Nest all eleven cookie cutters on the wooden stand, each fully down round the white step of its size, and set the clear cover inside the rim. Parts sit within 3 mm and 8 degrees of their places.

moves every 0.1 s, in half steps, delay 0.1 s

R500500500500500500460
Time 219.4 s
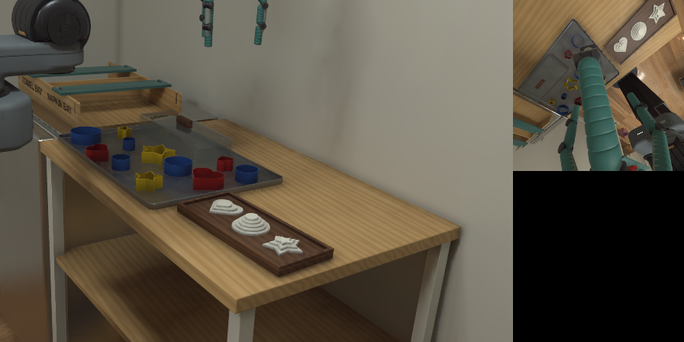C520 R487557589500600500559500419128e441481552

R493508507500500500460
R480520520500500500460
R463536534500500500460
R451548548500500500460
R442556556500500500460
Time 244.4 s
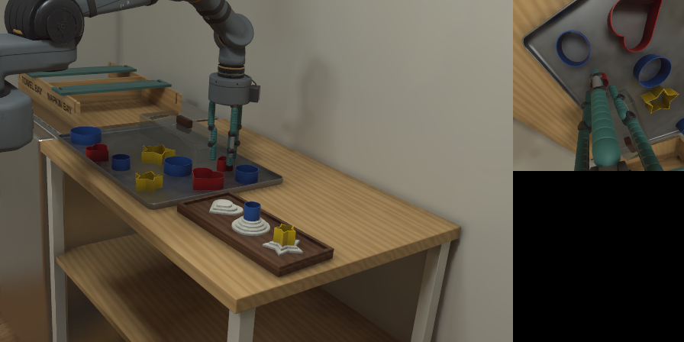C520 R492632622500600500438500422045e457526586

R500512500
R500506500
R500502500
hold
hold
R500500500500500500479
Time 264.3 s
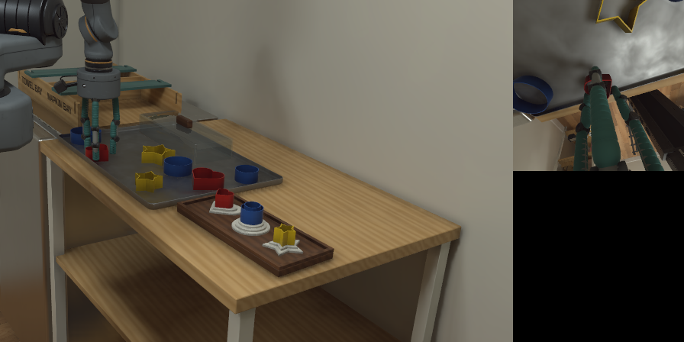C520 R414634625500600500588500452055e410506600

hold
R500500500500500500483
hold
hold
hold
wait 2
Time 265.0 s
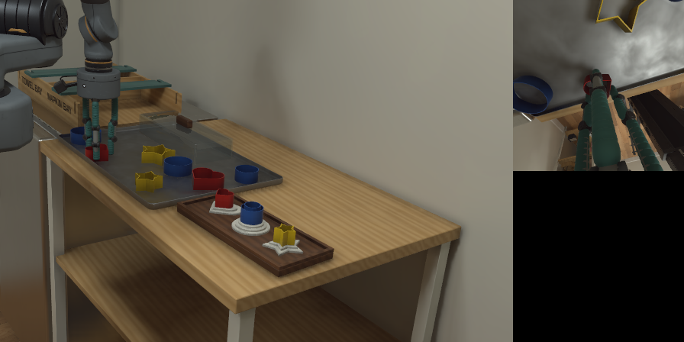C520 R414634625500600500588500452043e410506600

R500500500500500500492
hold
R502488499
R503468498500502500500
R515458487500510500500
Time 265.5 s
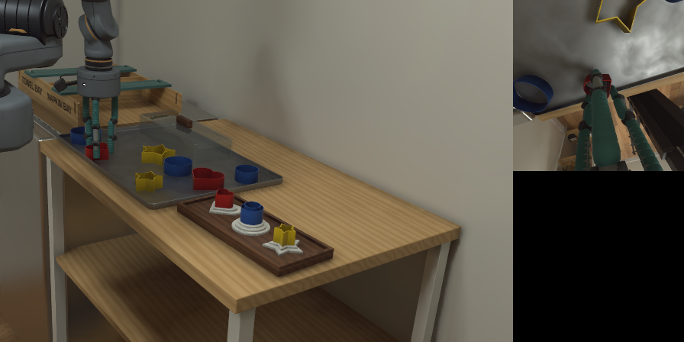C520 R414630625500600500588500452043e410504598

R532460469500522500500
R547470459500532500500
R552480455498536501500
R553488454497536500500
R552492453499538498500
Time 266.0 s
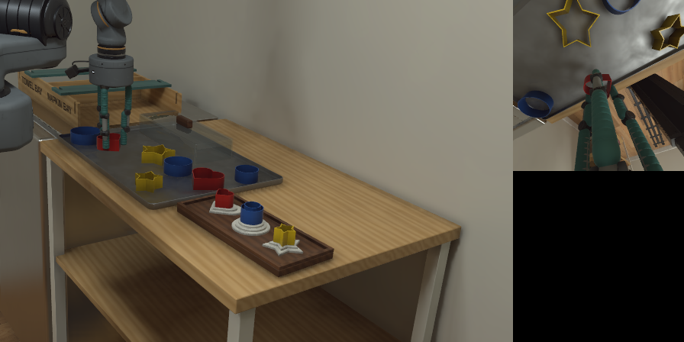C520 R426623614500600500570500429043e419496589

R551494454499538498500
R552494453500538500500
R553494454500536500500
R553494454497536500500
R553492454497538500500
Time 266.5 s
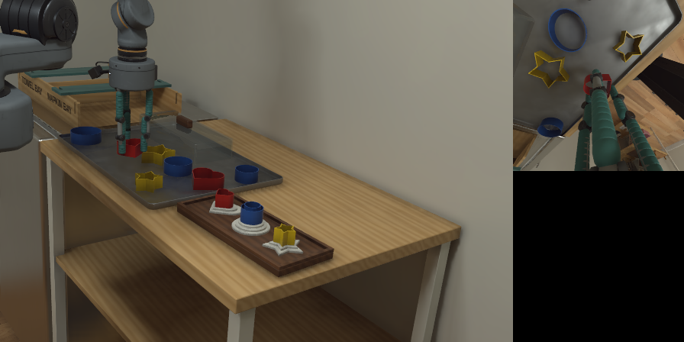C520 R440621601500600500541500409043e430493581

R553492454500538500500
R552494453500536500500
R552494453499536498504
R553494454499538498500
R553494454499538498500
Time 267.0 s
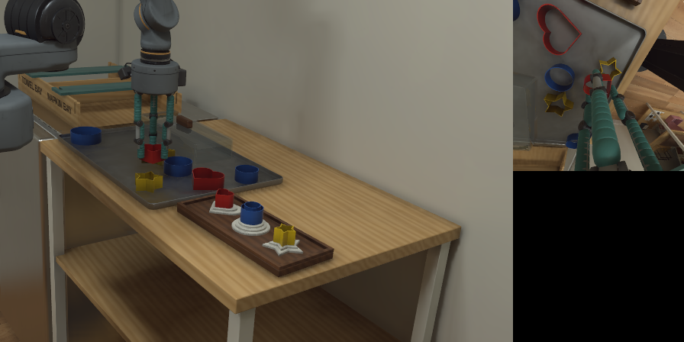C520 R454619588500600500506500400043e440490571

R552492453500538500500
R552492453500538500500
R553494454500536500500
R552494455499536498500
R553494454499538498500
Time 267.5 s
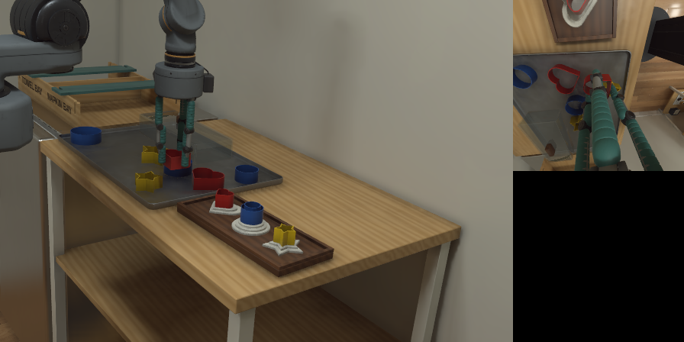C520 R468617575500600500471500404043e450489560

R553492454499538498500
R553492454500536500500
R552494453500536500500
R553496454500538500500
R553498454499538498500
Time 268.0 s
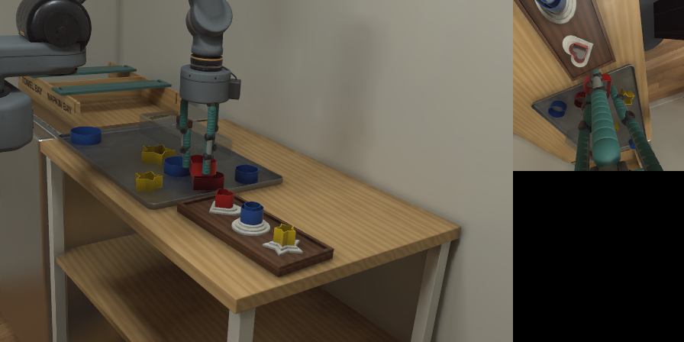C520 R483616562500600501439500421043e458490549

R550502457499534498500
R544508461499528498500
R533512471500520500500
R520516483500512500500
R511514492
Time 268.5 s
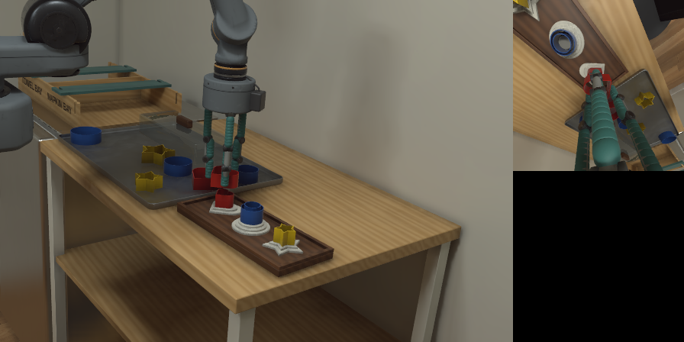C520 R493618553499600500422500437043e465493543

R503510498
R500506500
hold
hold
hold
R500516500500500497500
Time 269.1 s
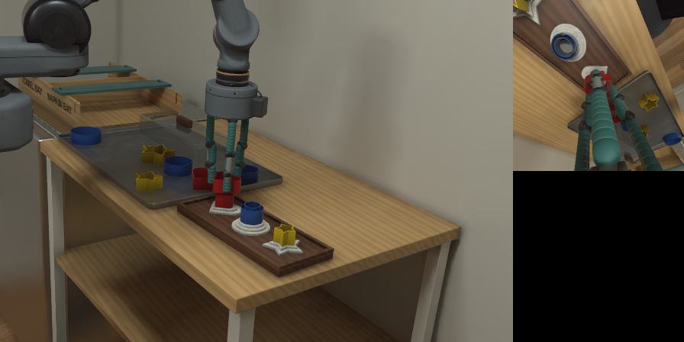C520 R493620553500600500422500437043e466494543

R500532500500498497500
R500538500
R500534500
R500526500
R500516500502500499500
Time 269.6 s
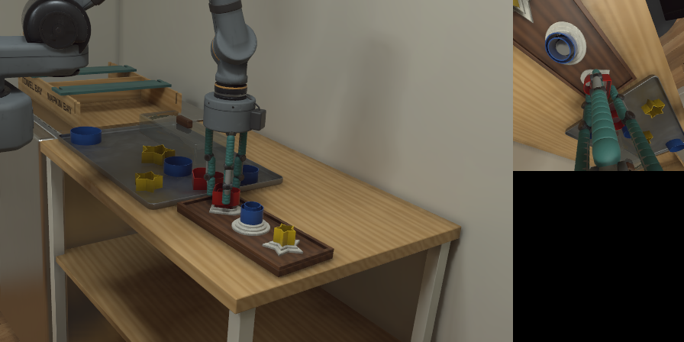C520 R493628553501600500423501437043e471500545

R500510500
R500508500
hold
hold
R500506500500500500522
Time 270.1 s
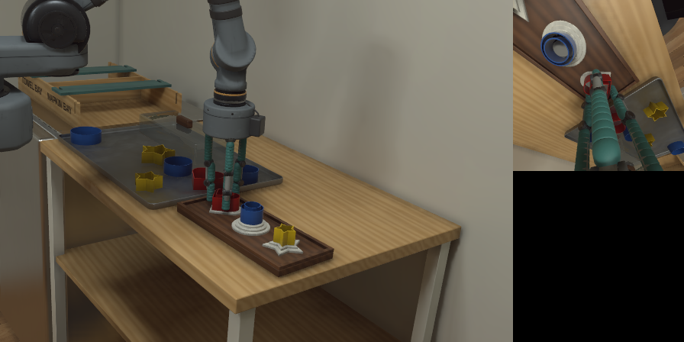C520 R493629553501600500423501437043e471501545

hold
hold
hold
hold
hold
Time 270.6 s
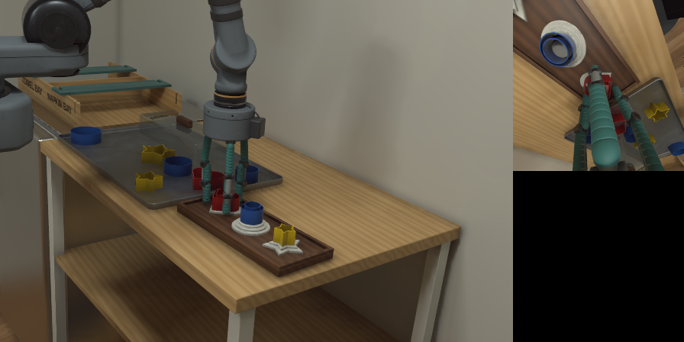C520 R493630553501600500423501437065e472501545

R500488500
R500466500
R486448508
R465442523500498500500
R441454538500494500500
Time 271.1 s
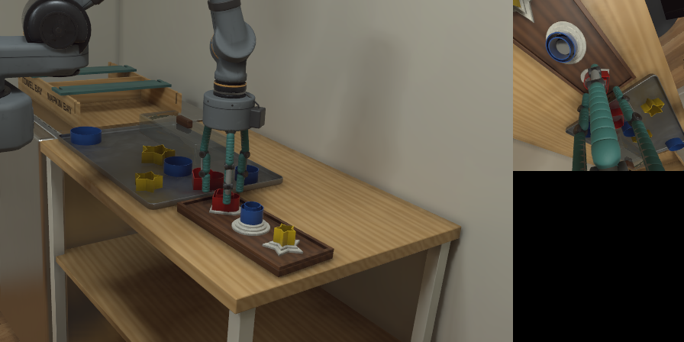C520 R491622554501600501423502437065e464493545

R421478552498492501500
R409498558498490501500
R406506560498490501500
R406508560500490503500
R407508559500490503500
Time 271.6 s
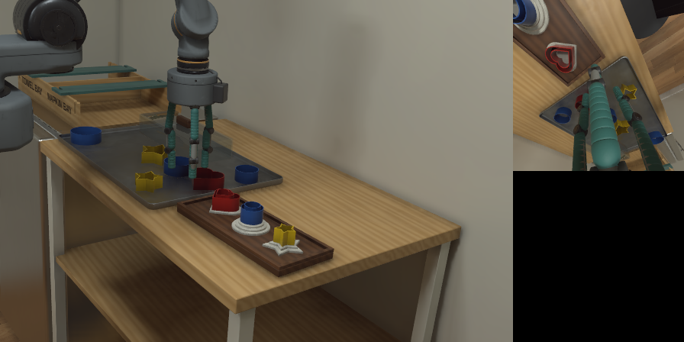C520 R469618569501600500428501430065e449489559

R415512553500492503500
R428520547500492503500
R449524532
R473522517500498500500
R489516508
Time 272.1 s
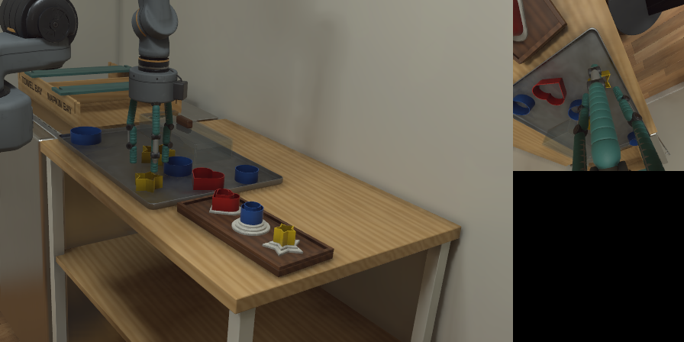C520 R450623581500600500433500426065e440492573

R495510504
R498506501
hold
hold
hold
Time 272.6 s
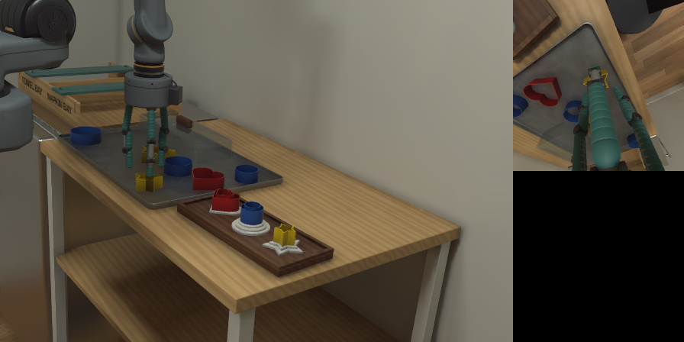C520 R449625582500600500433500426065e441493574

R500518500
R498534501
R500536503
R501528502500500500500
R499520498
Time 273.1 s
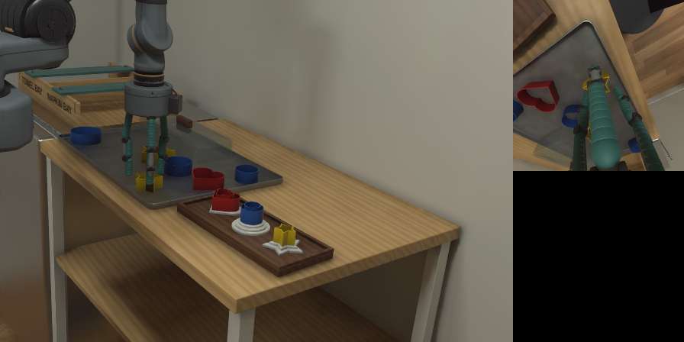C520 R449631582500600500433500426065e445499578

R499512498
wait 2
R500500500
hold
R500500500500500500475
hold
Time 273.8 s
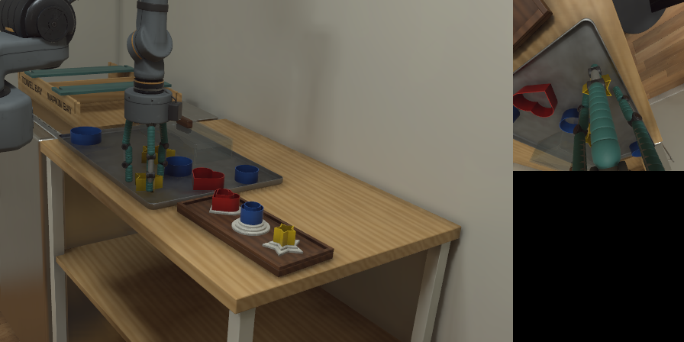C520 R449633582500600500433500426065e445501579

hold
hold
hold
hold
R500500500500500500492
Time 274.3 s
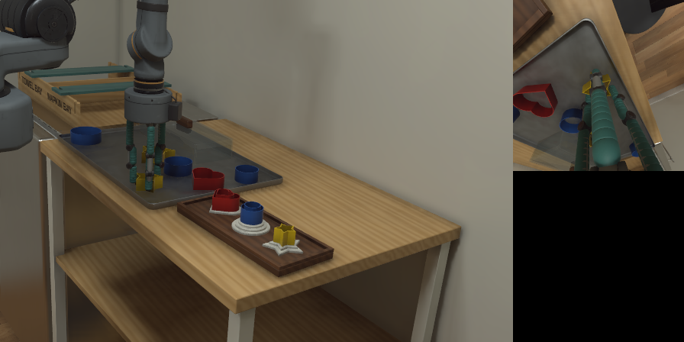C520 R449633582500600500433500426045e445501579

hold
R500498500
R502478499
R505458494500498500500
R527446476500494500504
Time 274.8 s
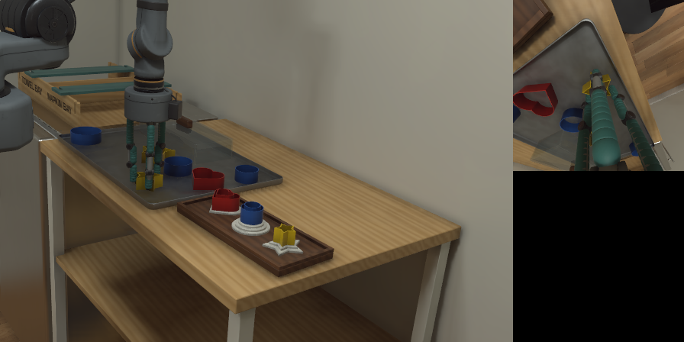C520 R450630582500600500433500426044e443496576

R551448454500490500500
R570462437498488501500
R577478430498488501500
R581486427500486500500
R581488427500486500500
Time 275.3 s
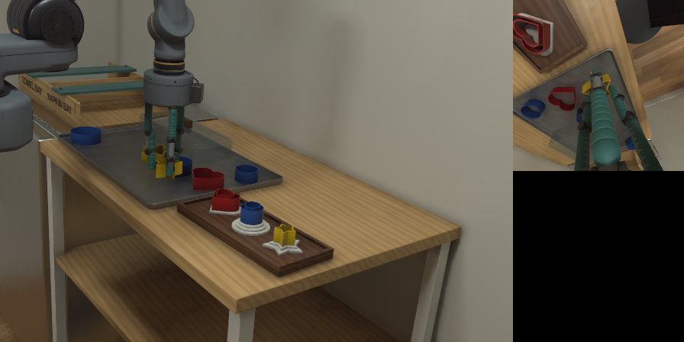C520 R465620567500600500441500419044e452489556

R580488426500486500500
R581488424500486500500
R581490427499486498500e544502427
R581490427499486498500e541506431
R581488427500486500500
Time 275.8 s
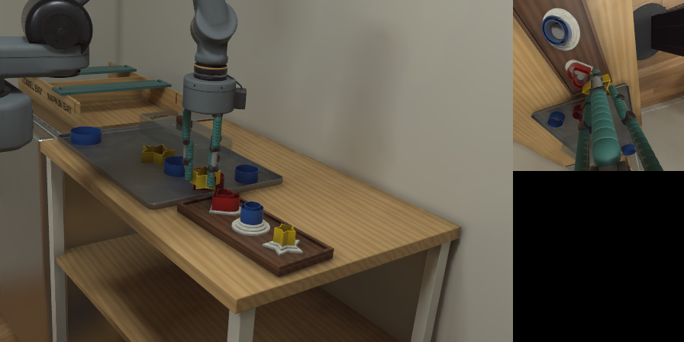C520 R487617547500600500453500412044e464490536

R579488428500486500500
R581490427499486498500
R581490427500486497500
R581492427500486497500
R579498428499486498500
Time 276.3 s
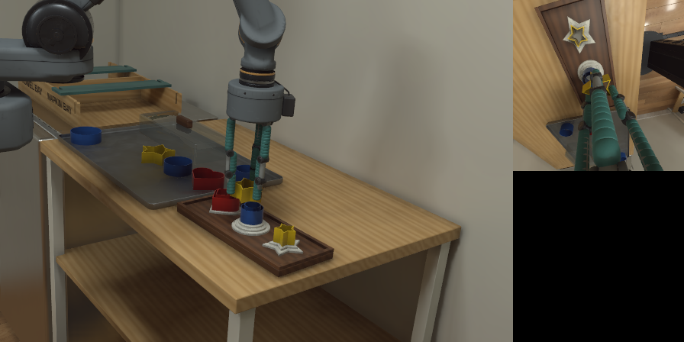C520 R509614526500600500465500406044e474494519

R567510439499488498500
R552522453499492498500
R532526472500496497500
R513522488500498497500
R503514498
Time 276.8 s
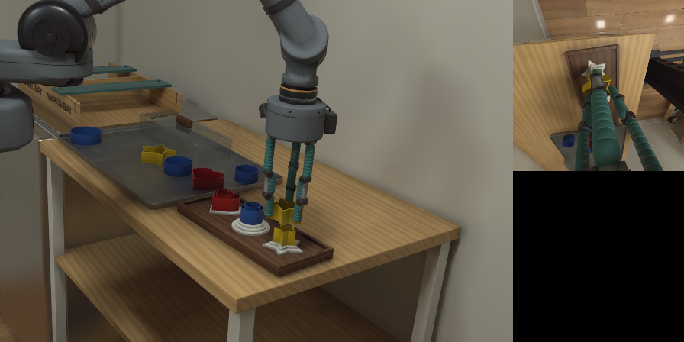C520 R522618513500600500473500404044e481502512

R501508502
hold
hold
R500500500
hold
R500504500
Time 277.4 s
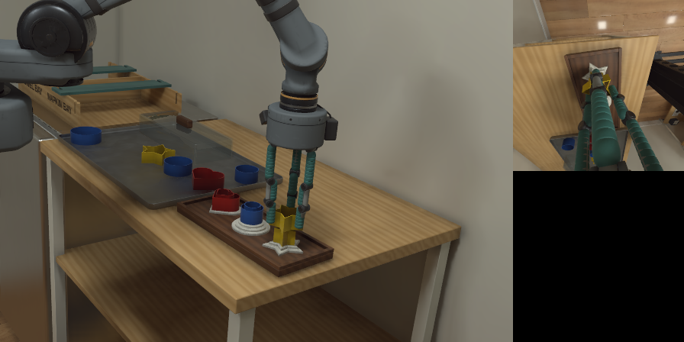C520 R523619513501600500473500404044e482502512

R500518500501502502500
R500532500
R500536500
R500532500
R500524500
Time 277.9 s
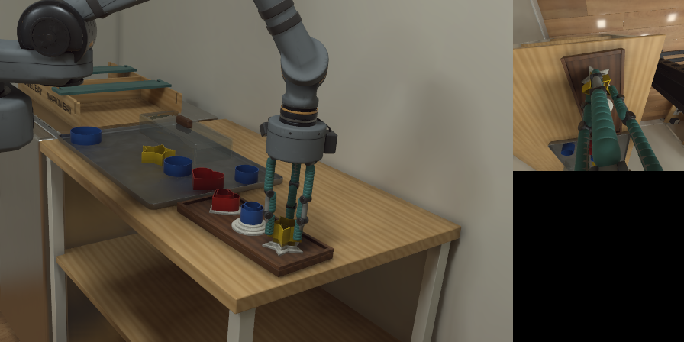C520 R523627513499600500473500404044e485507512

R500518500
R500512500
R500508500
hold
hold
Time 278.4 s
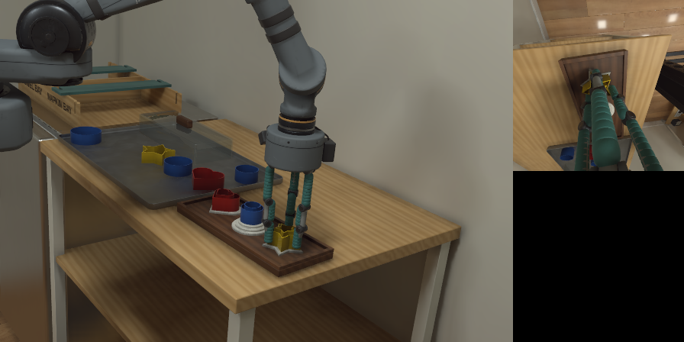C520 R523629513500600500472500404044e486509512

R500506500501500502527
hold
hold
hold
hold
hold
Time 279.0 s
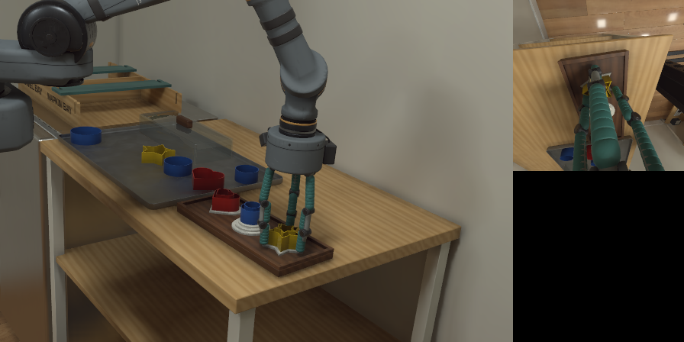C520 R523630513499600501472500404070e486510512

hold
hold
R500488500
R500468500
R497450512
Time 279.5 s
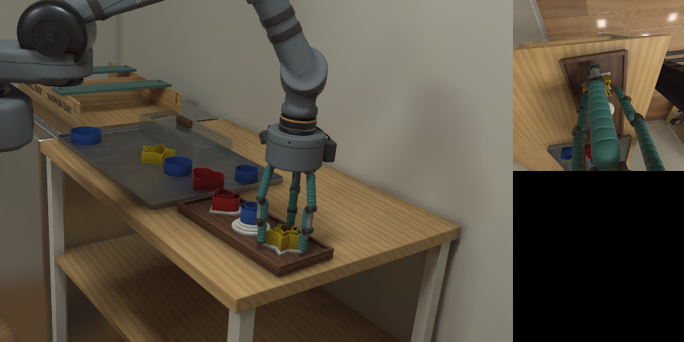C520 R523627513500600501472501404071e485507512

R491440536500498500500
R487450564500492500500
R481472587500488500500
R481492600498488501500
R479500604498488501500
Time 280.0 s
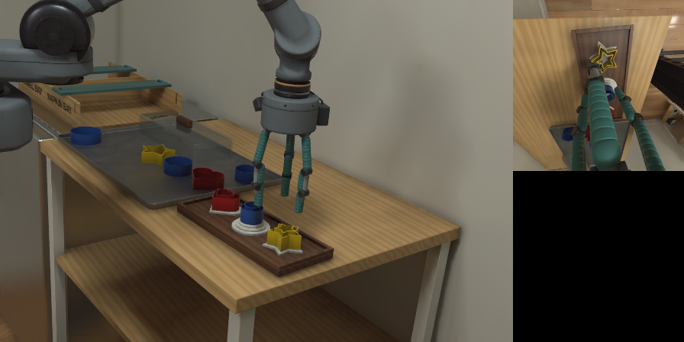C520 R519616531500600501479501402071e479500524

R479502604500488500500
R480502606500486500500
R480500606500486500500
R479500604500488500500
R479502604502488499500
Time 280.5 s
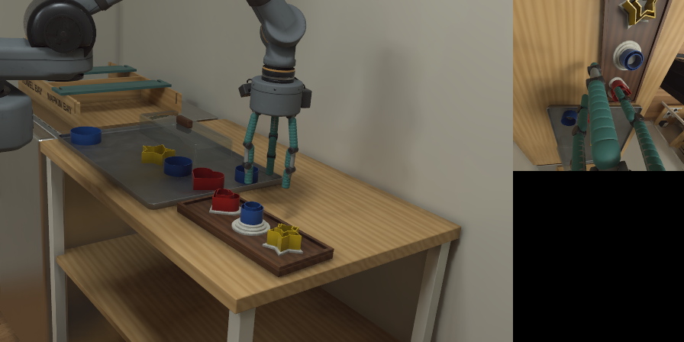C520 R514617560500600500491500400071e474503543

R479502604502486499500
R479500604500486500500
R480500606500488500500
R481504604502488499500
R480508603502486499500
